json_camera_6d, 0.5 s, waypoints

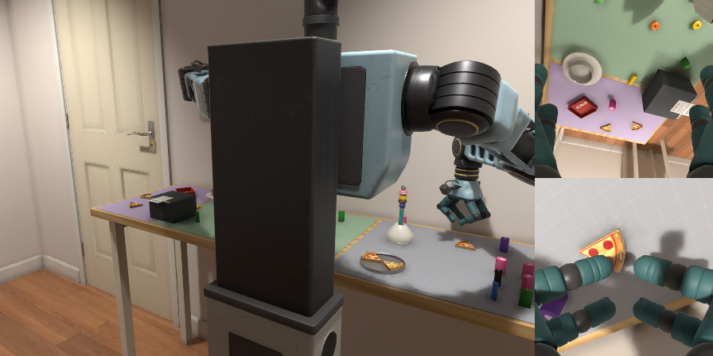R 539 132 1122, 0 98 21, -45 -19 87, 13, tips 19 -15 110, 19 14 109, -19 15 109, -19 -14 109. L -65 -175 1405, -15 95 26, -24 22 -94, 112, tips 19 66 131, 19 -66 131, -19 -66 131, -19 66 131. Base. Camera 1245, -1 -97 -22
{"right": {"position": [0.539, 0.132, 1.122], "rotation": [-0.892, 0.098, -0.442, -0.453, -0.188, 0.872], "gripper": 0.013, "thumb": [0.019, -0.015, 0.110], "index": [0.019, 0.014, 0.109], "middle": [-0.019, 0.015, 0.109], "ring": [-0.019, -0.014, 0.109]}, "left": {"position": [-0.065, -0.175, 1.405], "rotation": [0.958, 0.210, -0.197, -0.243, 0.221, -0.945], "gripper": 0.112, "thumb": [0.019, 0.066, 0.131], "index": [0.019, -0.066, 0.131], "middle": [-0.019, -0.066, 0.131], "ring": [-0.019, 0.066, 0.131]}, "base": [0.000, 0.000, 0.000]}

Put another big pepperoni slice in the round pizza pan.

{"right": {"position": [0.561, 0.131, 1.138], "rotation": [-0.901, 0.104, -0.421, -0.433, -0.197, 0.880], "gripper": 0.013, "thumb": [0.019, -0.015, 0.110], "index": [0.019, 0.014, 0.109], "middle": [-0.019, 0.015, 0.109], "ring": [-0.019, -0.015, 0.110]}, "left": {"position": [-0.065, -0.175, 1.405], "rotation": [0.958, 0.210, -0.197, -0.242, 0.220, -0.945], "gripper": 0.112, "thumb": [0.019, 0.066, 0.131], "index": [0.019, -0.066, 0.131], "middle": [-0.019, -0.066, 0.131], "ring": [-0.019, 0.066, 0.131]}, "base": [0.000, 0.000, 0.000]}
